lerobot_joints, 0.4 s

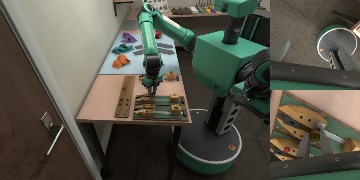R joints 127 18 -120 106 -59 67 152, 510 -34 890, 0 0 -100, -98 -17 0, 22. L joints 149 74 -114 117 119 -112 46, 398 399 1058, 0 0 -100, 0 -100 0, 110. Torso joints 455. Base. Camera 828 599 1492, -25 -74 -63, -93 37 -7
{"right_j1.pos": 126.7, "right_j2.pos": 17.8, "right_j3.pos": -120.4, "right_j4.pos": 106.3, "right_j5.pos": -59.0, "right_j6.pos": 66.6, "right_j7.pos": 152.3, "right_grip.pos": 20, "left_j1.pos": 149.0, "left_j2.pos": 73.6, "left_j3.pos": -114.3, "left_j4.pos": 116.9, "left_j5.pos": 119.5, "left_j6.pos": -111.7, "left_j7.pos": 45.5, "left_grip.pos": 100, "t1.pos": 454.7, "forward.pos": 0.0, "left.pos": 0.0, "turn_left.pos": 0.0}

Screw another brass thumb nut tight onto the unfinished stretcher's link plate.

{"right_j1.pos": 126.4, "right_j2.pos": 17.8, "right_j3.pos": -120.4, "right_j4.pos": 106.8, "right_j5.pos": -59.2, "right_j6.pos": 65.9, "right_j7.pos": 152.5, "right_grip.pos": 29, "left_j1.pos": 149.0, "left_j2.pos": 73.6, "left_j3.pos": -114.3, "left_j4.pos": 116.8, "left_j5.pos": 119.5, "left_j6.pos": -111.7, "left_j7.pos": 45.6, "left_grip.pos": 100, "t1.pos": 454.5, "forward.pos": -0.1, "left.pos": 0.1, "turn_left.pos": 0.0}
